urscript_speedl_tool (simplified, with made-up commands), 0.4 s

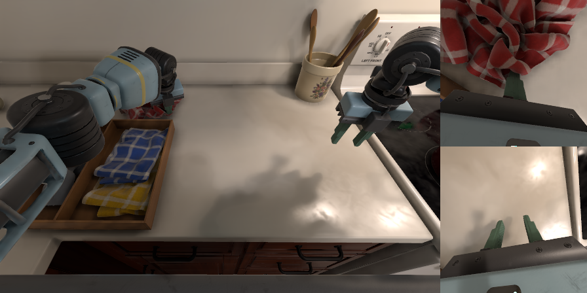R 312 340 323, 2 100 8, 99 0 -16, 41. L -191 442 569, -12 96 26, 91 0 42, 0. Base. Head 0 49. Camera 1374, 0 75 66, 100 0 0

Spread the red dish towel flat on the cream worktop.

right: speedl(in_tool([0.000, 0.000, 0.000, 0.00, 0.00, 0.00]), a=5)
right: rq_move(159)
left: speedl(in_tool([-0.002, -0.003, 0.014, 0.00, 0.00, 0.00]), a=5)
left: rq_move(255)
set_base([0.000, 0.000, 0.000])
set_head([0.00, 0.00])
